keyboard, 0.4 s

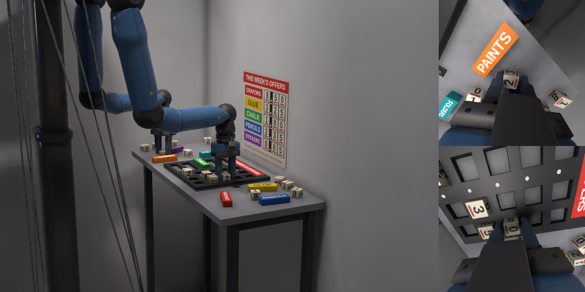R 24 631 2032, 0 100 0, 90 0 43, 39. L -228 638 2378, 0 100 0, -85 0 53, 39. Base. Camera 663, 0 25 97, 100 -1 0

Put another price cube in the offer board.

L> x15
